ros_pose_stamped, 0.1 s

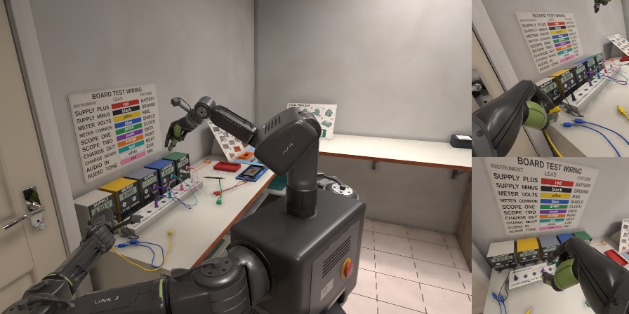R 684 -105 345, 21 46 -86, 96 -28 9, 12, tips 14 28 124, 15 67 126, 6 44 74, -10 40 66, -21 39 60. L 625 165 132, 46 -45 -76, -82 11 -56, 1, tips 15 -35 124, 16 -58 125, 7 -45 64, -10 -43 57, -22 -42 51. Base. Camera -278 498 665, 67 -67 -32, -72 -70 -2
right_pose: {position: {x: 0.6842, y: -0.1051, z: 0.3449}, orientation: {x: -0.765, y: -0.588, z: -0.232, w: 0.121}}
right_gripper: {position: 0.0119}
right_thumb: {thumb_x: 0.0145, thumb_y: 0.0283, thumb_z: 0.1239}
right_index: {index_x: 0.0155, index_y: 0.0669, index_z: 0.1261}
right_middle: {middle_x: 0.0063, middle_y: 0.0436, middle_z: 0.0743}
right_ring: {ring_x: -0.0095, ring_y: 0.0396, ring_z: 0.0655}
right_little: {little_x: -0.0212, little_y: 0.0390, little_z: 0.0597}
left_pose: {position: {x: 0.6251, y: 0.1652, z: 0.1318}, orientation: {x: -0.573, y: 0.743, z: -0.340, w: 0.049}}
left_gripper: {position: 0.0013}
left_thumb: {thumb_x: 0.0153, thumb_y: -0.0349, thumb_z: 0.1244}
left_index: {index_x: 0.0159, index_y: -0.0575, index_z: 0.1251}
left_middle: {middle_x: 0.0068, middle_y: -0.0449, middle_z: 0.0640}
left_ring: {ring_x: -0.0098, ring_y: -0.0426, ring_z: 0.0571}
left_little: {little_x: -0.0219, little_y: -0.0420, little_z: 0.0513}
base: {forward: 0.0000, left: 0.0000, turn_left: 0.000}

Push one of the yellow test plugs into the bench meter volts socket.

right_pose: {position: {x: 0.6849, y: -0.1064, z: 0.3447}, orientation: {x: -0.765, y: -0.588, z: -0.232, w: 0.121}}
right_gripper: {position: 0.0116}
right_thumb: {thumb_x: 0.0144, thumb_y: 0.0285, thumb_z: 0.1239}
right_index: {index_x: 0.0157, index_y: 0.0673, index_z: 0.1263}
right_middle: {middle_x: 0.0062, middle_y: 0.0437, middle_z: 0.0740}
right_ring: {ring_x: -0.0096, ring_y: 0.0400, ring_z: 0.0650}
right_little: {little_x: -0.0210, little_y: 0.0390, little_z: 0.0597}
left_pose: {position: {x: 0.6251, y: 0.1647, z: 0.1318}, orientation: {x: -0.574, y: 0.744, z: -0.340, w: 0.050}}
left_gripper: {position: 0.0004}
left_thumb: {thumb_x: 0.0160, thumb_y: -0.0419, thumb_z: 0.1225}
left_index: {index_x: 0.0167, index_y: -0.0510, index_z: 0.1230}
left_middle: {middle_x: 0.0067, middle_y: -0.0450, middle_z: 0.0633}
left_ring: {ring_x: -0.0099, ring_y: -0.0427, ring_z: 0.0573}
left_little: {little_x: -0.0216, little_y: -0.0420, little_z: 0.0512}
base: {forward: 0.0000, left: 0.0104, turn_left: -0.014}
